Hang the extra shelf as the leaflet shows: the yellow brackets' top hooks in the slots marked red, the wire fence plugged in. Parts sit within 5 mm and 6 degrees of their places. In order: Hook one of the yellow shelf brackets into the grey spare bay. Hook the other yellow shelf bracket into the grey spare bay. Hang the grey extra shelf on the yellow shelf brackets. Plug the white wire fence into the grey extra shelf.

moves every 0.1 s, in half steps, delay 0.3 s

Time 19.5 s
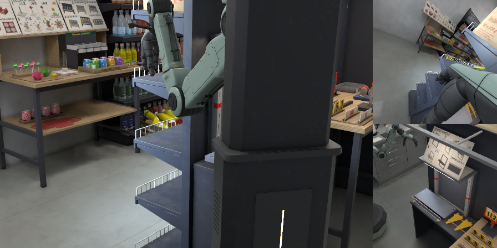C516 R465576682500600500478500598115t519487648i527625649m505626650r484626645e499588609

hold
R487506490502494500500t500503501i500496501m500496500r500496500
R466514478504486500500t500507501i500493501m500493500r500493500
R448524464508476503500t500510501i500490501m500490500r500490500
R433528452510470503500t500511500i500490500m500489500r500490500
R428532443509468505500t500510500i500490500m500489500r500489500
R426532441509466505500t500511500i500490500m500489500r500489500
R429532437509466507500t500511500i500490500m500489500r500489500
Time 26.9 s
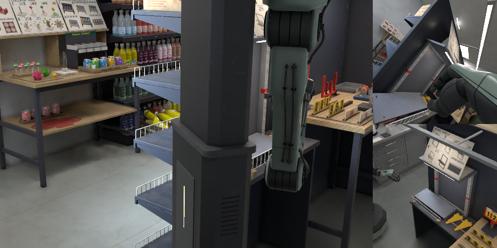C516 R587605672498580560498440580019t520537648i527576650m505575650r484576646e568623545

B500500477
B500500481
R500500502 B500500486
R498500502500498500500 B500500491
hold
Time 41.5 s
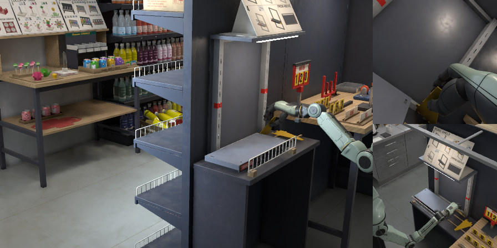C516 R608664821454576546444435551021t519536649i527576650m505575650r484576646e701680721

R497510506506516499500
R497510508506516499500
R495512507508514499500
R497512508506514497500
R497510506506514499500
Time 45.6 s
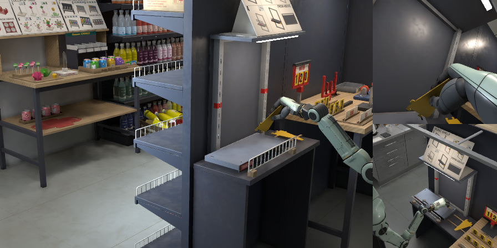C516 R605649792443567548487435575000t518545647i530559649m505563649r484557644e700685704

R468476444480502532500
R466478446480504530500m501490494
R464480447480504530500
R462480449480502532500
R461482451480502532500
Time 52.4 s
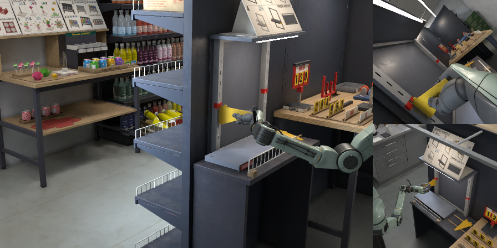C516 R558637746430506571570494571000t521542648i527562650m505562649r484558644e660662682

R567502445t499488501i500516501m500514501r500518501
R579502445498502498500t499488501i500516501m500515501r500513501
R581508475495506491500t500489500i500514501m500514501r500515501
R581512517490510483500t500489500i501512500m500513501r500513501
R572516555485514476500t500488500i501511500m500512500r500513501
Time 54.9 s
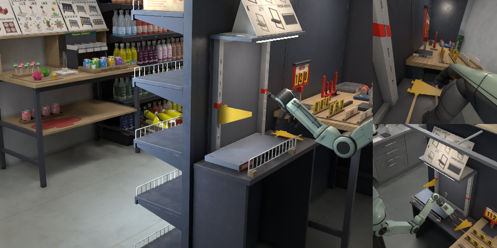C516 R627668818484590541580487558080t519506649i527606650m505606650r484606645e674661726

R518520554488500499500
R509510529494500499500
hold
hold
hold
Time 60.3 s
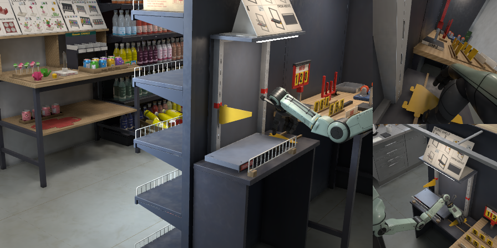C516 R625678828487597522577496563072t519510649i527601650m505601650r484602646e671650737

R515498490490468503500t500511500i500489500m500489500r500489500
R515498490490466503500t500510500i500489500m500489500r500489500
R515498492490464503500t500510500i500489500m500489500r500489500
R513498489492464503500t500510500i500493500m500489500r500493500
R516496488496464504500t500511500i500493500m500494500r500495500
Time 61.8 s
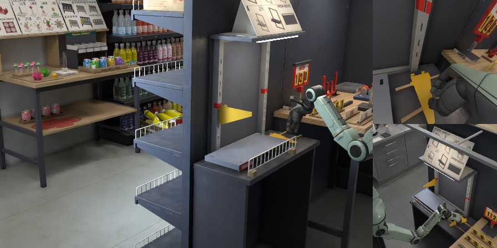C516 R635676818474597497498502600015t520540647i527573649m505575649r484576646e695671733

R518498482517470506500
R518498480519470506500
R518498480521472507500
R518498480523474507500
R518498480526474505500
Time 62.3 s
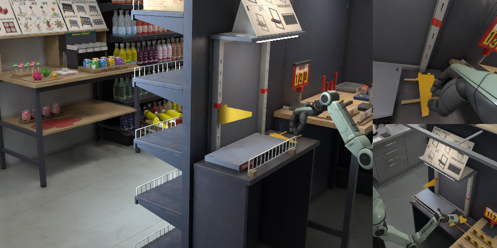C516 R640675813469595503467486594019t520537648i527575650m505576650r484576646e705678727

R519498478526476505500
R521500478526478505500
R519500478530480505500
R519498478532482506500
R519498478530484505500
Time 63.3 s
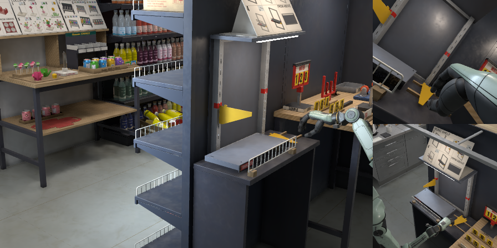C516 R649673803455582536439442554020t520537649i527575650m505576650r484576646e723690704

R500500500
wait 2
R487524505504500502500
R473548509507500507500
R466556512507500511500
R468550514507500511500
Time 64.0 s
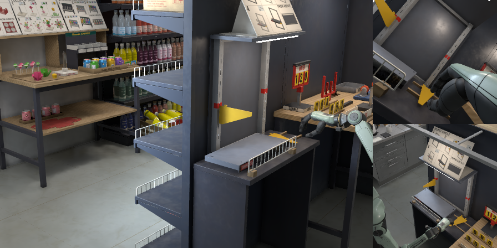C516 R650673802453580538438440550020t520537649i527575650m505576650r484576646e725691701

R474532515507500507500
R480514514
R482502514502502502500
R482502514
R482502514502500502500
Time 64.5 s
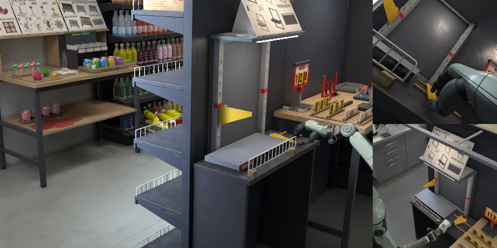C516 R641685806447573543443432546020t520537649i527575650m505576650r484576646e725691698

R484502512
R489502507505500507500
R496502504509500511500t499499501
R498504500511500511500
R498504500511500513500
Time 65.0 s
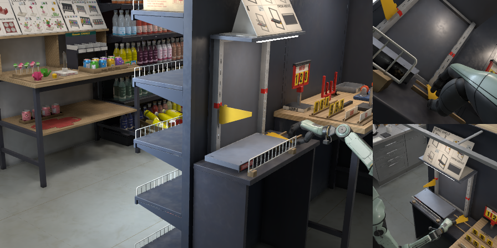C516 R637685810446572544444430545020t520536648i527575650m505576650r484576646e723691700

R498506500510498515500
R500506500512500516500
R498502502513500514500t501502500
R498498502511500513500t501502499
R498492502511500513500t501502499
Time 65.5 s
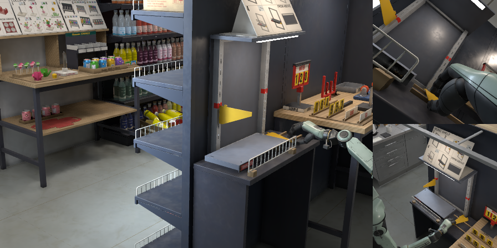C516 R637684809438562549452421539021t518535649i527575650m505576650r484576646e725691697

R502486502511500513500
R500478504509500511500
R495476505507500509500
R489470509
R482466514
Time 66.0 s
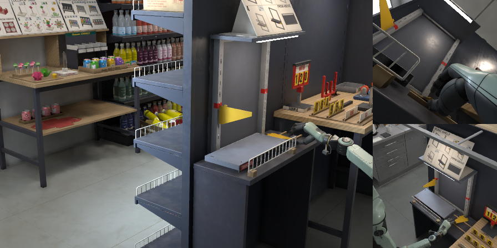C516 R637682810432548555463412530019t519537649i527575650m505576650r484576646e726692695

R478466520496500496500
R477472522493500491500
R477470523491500489500
R475472523489500487500
R473470527489502487500
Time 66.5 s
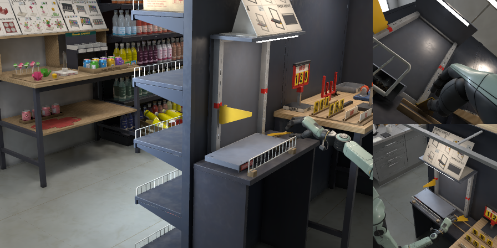C516 R633674813430545556465411529020t519536649i527575650m505576650r484576646e723691700

R468470529488502484500
R464468532484500482500
R464472536484500480500
R466480534486500482500
R470488531488500484500
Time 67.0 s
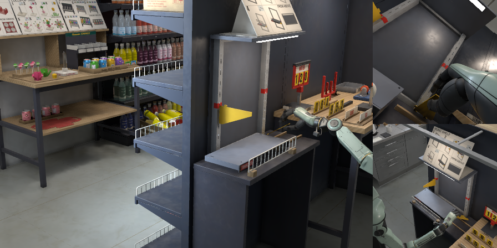C516 R626667820437559551454419537020t519536649i527575650m505576650r484576646e716687712

R475492527488502484500
R482494520491502489500
R491496509t500500501
hold
hold
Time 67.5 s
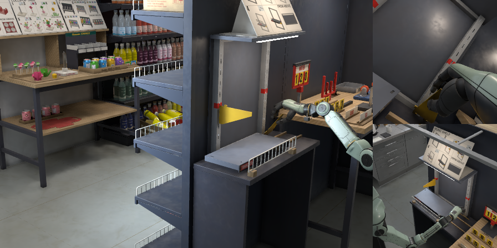C516 R617663829448575541442434548020t519536649i527575650m505576650r484576646e706678727

Rt500501500
R498504504502500498500
R495512509505504495500t500502499
R492520513507506493500
R492522515509506491500
R494520515509508491500t500501499
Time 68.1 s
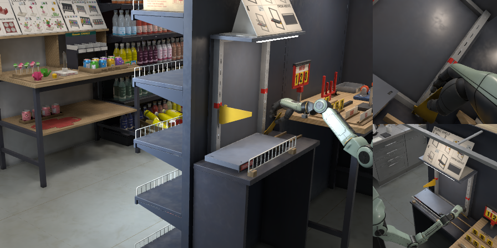C516 R616663830450576541441436548020t519536650i527575650m505576650r484576646e705677729

R494518513507508493500
R495512507505504495500
R498506504
hold
hold
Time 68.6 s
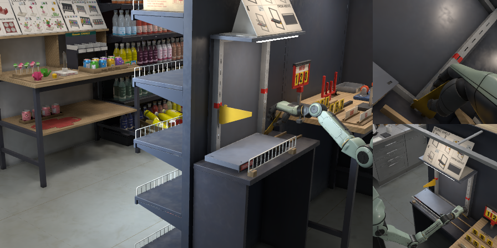C516 R615668834459577549439437548019t520537648i527575650m505576650r484576646e702676728

hold
Rt500499501i500496500m500496500r500496500
R502500500i500495500m500494500r500495500
R502502498i500494500r500494500
R502502498i500494500m500494500r500494500
R502502498i500494500m500494500r500494500
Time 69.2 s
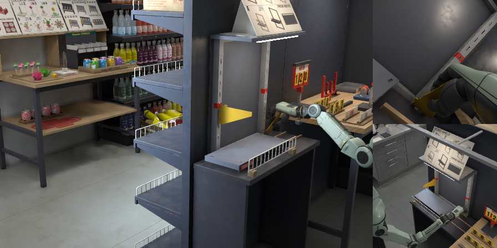C516 R615669835460577550439437548019t519536649i527574650m505574650r484574646e702676728

Ri500494500m500494500r500494500
R502502498t500504499m500497499r500494500
Rt501511497i500496498r500495500
R502502498t502522494i499492496m500497498
Rt503530489i499487493m500494496
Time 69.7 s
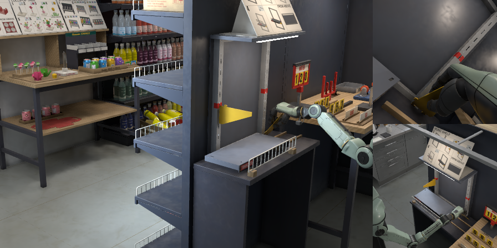C516 R615670834460577550439437548011t519535649i527565650m505565650r484565646e703677728

Rt503526489i499487493m500494496
R500500500t503525490i500484493m501493497r500494497
hold
Ri499483493
Rt501524490r501497499
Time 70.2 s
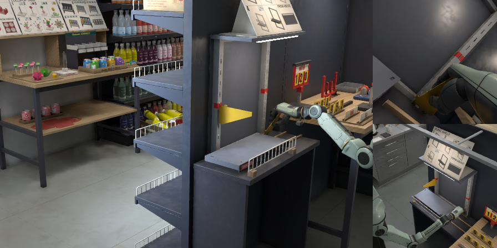C516 R616670834460577550438437548000t520546647i526562648m505563648r484562646e703677727

R500498498
R509486491
R520468484500502502500
R533446478497504506500
R541436475491506511500
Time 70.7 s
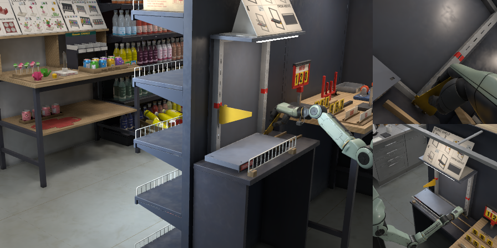C516 R616670834460577550438437548000t521546647i528561649m506562649r484559645e703677727

R541446481484508518500
R535462490481510524500
R531470494479510526500
R529472493479510526500
R529470495479512526500
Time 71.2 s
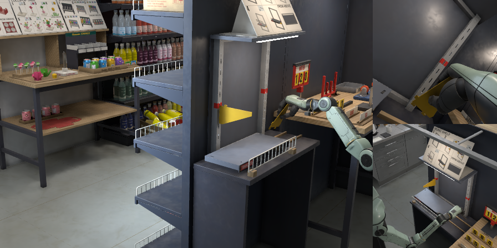C516 R625657828454576546448435556000t521546647i527562649m506561649r484558645e706679726

R527472495479512526500
R527474497479510528500
R525476497481510528500
R522476499481510526500t500524490i499482491
R520476498481510526500
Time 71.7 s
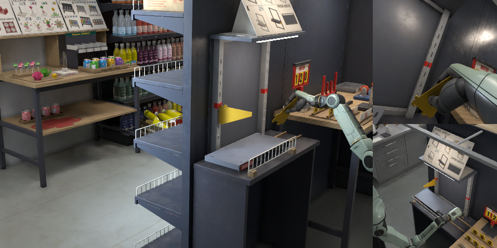C516 R632649826440571536471438573000t521546647i527562649m506561649r484558645e710680725

R520476500481510528500
R518480502481510528500
R514480504481510528500
R511480505481510528500
R511480507481510528500
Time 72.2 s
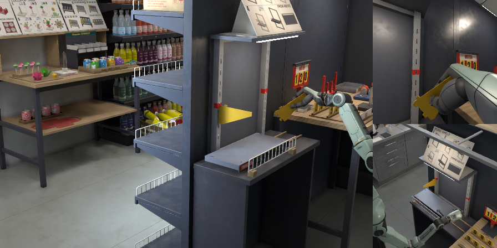C516 R637643826425560530494449586000t518546647i523562649m506561648r484558645e712681724

R511482507481510528500t504524490i503481491r500499500
R509484509483508528500
R507484509483508528500
R505484511483510528500i498483492r500497499
R503484510483510528500
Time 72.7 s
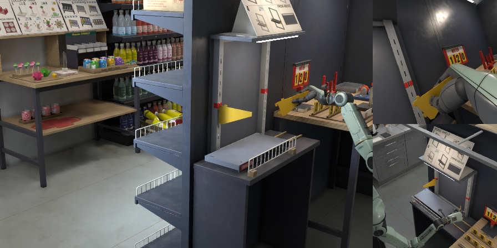C516 R640637827414543528514467593000t519546647i526562649m506561648r484559645e713681724

R498486514483508528500
R492488517483508528500i494486493r501498499
R479490524488506519500
R468494529495502509500
R478498520i499482491r500496498
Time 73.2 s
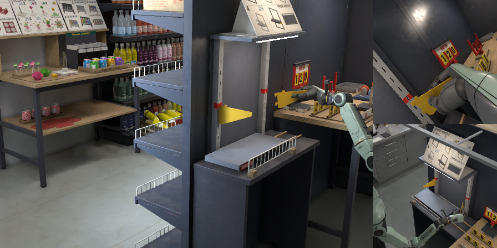C516 R640632831407523529527489596000t521545647i532560649m506562649r483559646e713681725

hold
hold
Rr501498499
hold
hold
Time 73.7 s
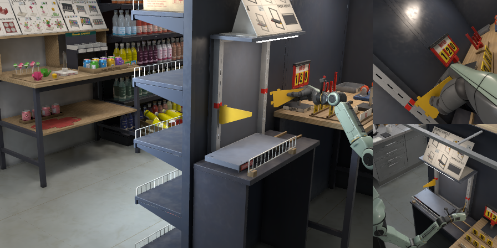C516 R635631836406518530529495595000t517546647i523561649m506561648r483558645e710679728

R494498503504498502500
R489496507509498505500
R487498509511498507500
R487500509511496507500t506524490i503481491m500496498
R487498509511496507500
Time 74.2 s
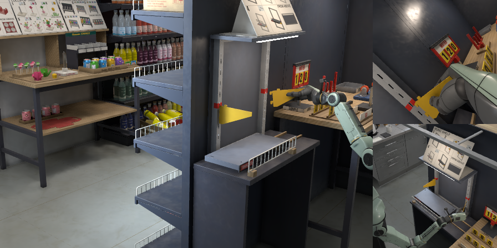C516 R634631836406515529528492596000t517546647i523561649m506561648r484559645e710679728

R489498509509498507500
R489498507i498483492
R490498503
R492498501
R492500499i501481491
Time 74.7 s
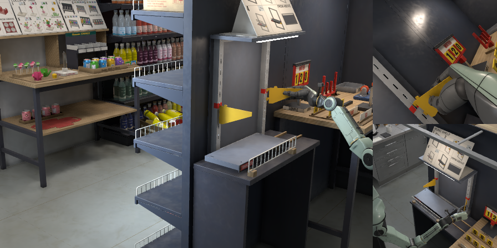C516 R630631839404508528527486595000t520545647i529561649m506561648r484559645e710679728

R488502497
R484502496500502502500
R484502496500504504500
R485504494498504504500
R485504494498504504500
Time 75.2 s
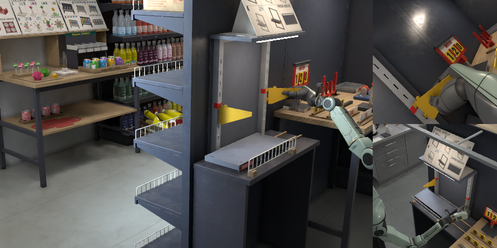C516 R630630839404508529527486595000t519546647i526562649m506561648r484559645e709679728

R485504494498504504500
R485506494498502504500
R482506496498502504500
R482508496498504504500
R481508494498506504500
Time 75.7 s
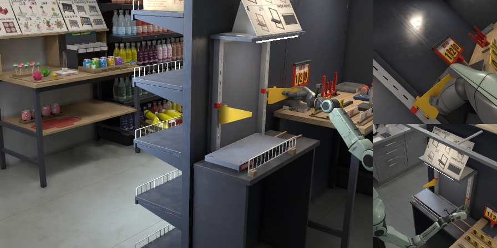C516 R629631838406505532532488594000t520546647i527562649m506561648r484559645e709680726

R479504489498510502500
R478504485500514500500t503525490i499485493m500494497r500496498
R476502485502518500500
R475502487500518498500
R475502487500518498500
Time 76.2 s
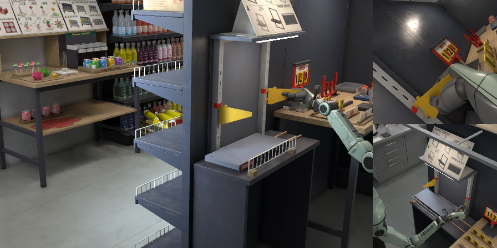C516 R629631835409502540540490591000t520546647i526562649m506561648r484559645e707681722

R475502487500518500500
R475504489500518500500
R473504491500518500500
R471502493500520500500
R468502494500520500500
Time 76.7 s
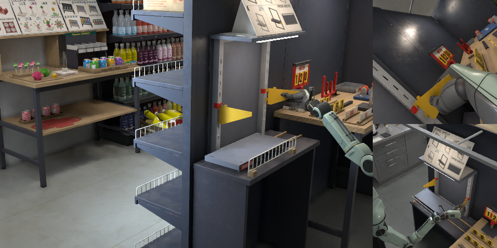C516 R627631832416503554554489584000t519547646i525563649m506562649r483559645e704682718

R468504496500516500500
R468504498500514502500
R471508505498510502500
R473514511
R476522515
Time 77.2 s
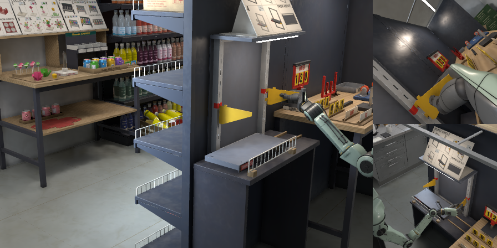C516 R625631828427503568567488573000t519547646i525563649m506562649r483559645e699681715

R476526515
R480522514
hold
R491510511
hold
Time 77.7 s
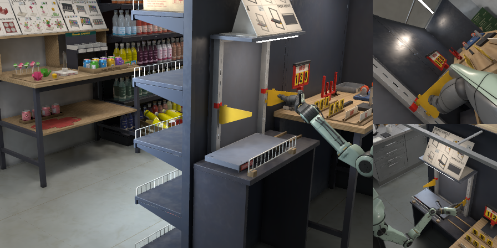C516 R622634828428502570569488572000t523547647i525563649m506561648r484558645e697681714

R491510511
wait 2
R489508511500502498500
R488508513502502498500
R486506513504502500500
R484504512
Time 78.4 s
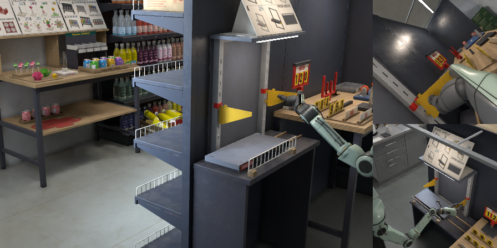C516 R622634828428502569569488572000t523547647i525563649m506561648r484558645e697681714

R484504514502502500500
R484502514504502500500
R484504512504502500500
R487506509504500500500
R496508504
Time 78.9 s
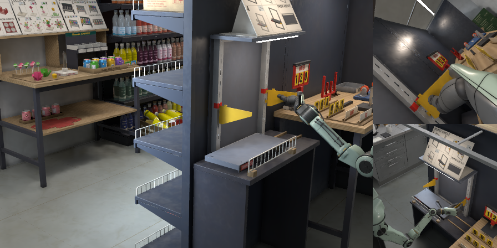C516 R622633828428500569569486571000t523547647i525563649m506560648r484557644e698681714

R502506498
R509504493
R515502494498498500500
R518500504498490500500
R516496514500484498500
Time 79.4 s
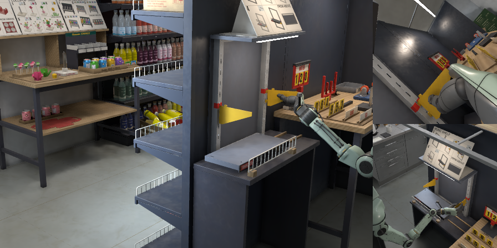C516 R622633828428497569569484571000t523548647i525564649m506561648r484557644e698681714

R514498518500480496500
R514496520500478498500
R516494518500478498500
R514496518500480498500
R512496518500480498500
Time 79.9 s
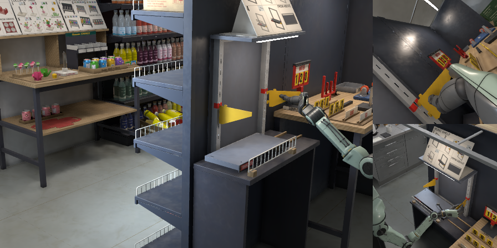C516 R625634830419499559559484579000t523548647i525564649m506561648r484557644e704683715

R512496518500480498500
R512496518500480498500
R512498518500482498500
R512498516500482498500
R510498515500482498500
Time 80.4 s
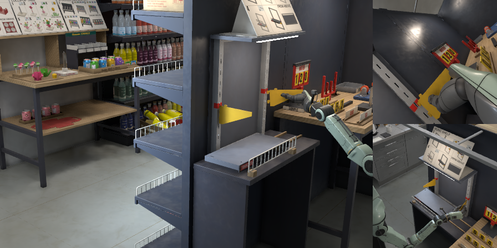C516 R628633834410501544543483588000t523548647i525564649m506561648r484557644e708682719

R509496513500486498500
R505496507500492498500
hold
hold
hold
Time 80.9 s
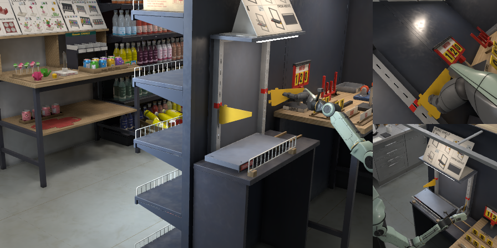C516 R630632838404502529528482594000t523548647i525564649m506561648r484557644e711681725

hold
R496500500505498505500
R494500501509498509500
R494500503509498509500
R493500505509498507500
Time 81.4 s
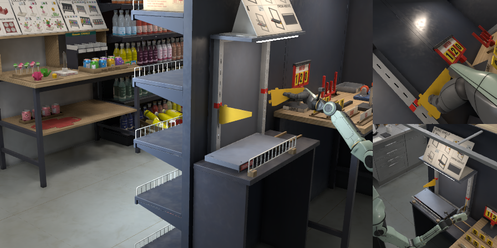C516 R630632838404502528527481595000t523548647i525564649m506561648r484557644e711680725

R491500505507498505500
R490500503
R490498501500500502500
R490498501
R486500500
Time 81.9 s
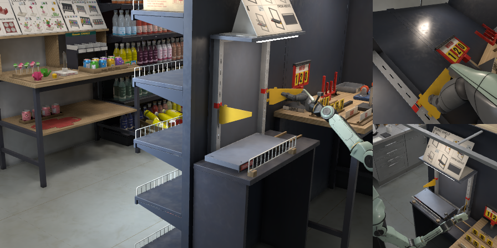C516 R628632839403494525526476593000t523548647i525564649m506561648r484557644e711680726

R484500500
R486502498500502502500
R484504498498504502500
R484504498498504502500
R484504496498504504500
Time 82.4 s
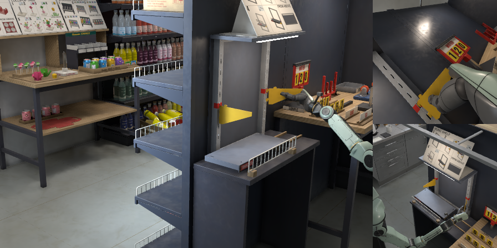C516 R627632839404493525526476593000t523548647i525563649m506560648r484557644e710680726

R484506496498504504500
R482504496498504504500
R482504498498504504500
R484504498498506502500t501523490r501500500
R487502494498508502500t500523490r501499500
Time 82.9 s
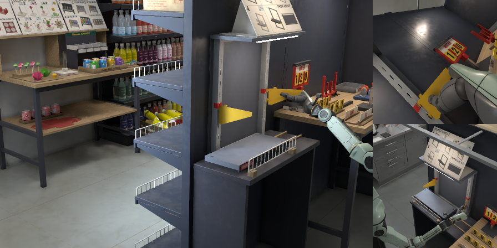C516 R627633838405490529531479593000t523548647i525564649m506560648r484557644e710681724

R485502494498508502500
R485504494498510500500
R485504494498512498500
R485502492500512498500
R483502492500514498500
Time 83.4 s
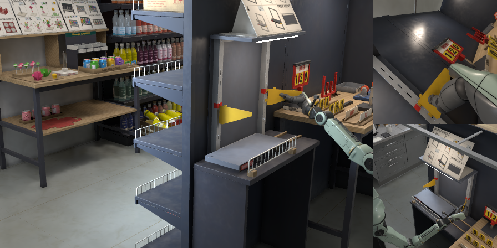C516 R626633836408488536538481590000t523548647i525564649m506561648r485557645e708682720

R485502492500514500500
R483502490500516500500
R483500490500518498500
R483500492500518498500
R483500492500518500500
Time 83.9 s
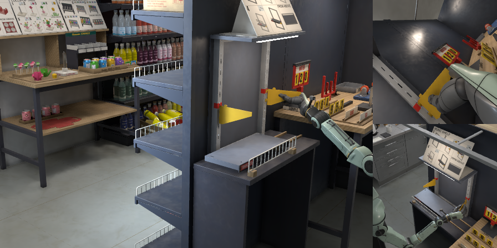C516 R624634833413488548549480585000t523548647i525564649m506561648r485557645e706683717

R483500492500518500500
R483498494500518500500
R485498494500518500500
R487498494500516500500
R493502495502510502500
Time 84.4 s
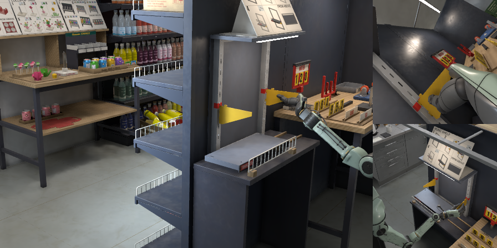C516 R621634831422489562562479575000t523548647i525564649m506561648r485557645e701682715

R494508499
R496512504
R498516504
R498514504
hold
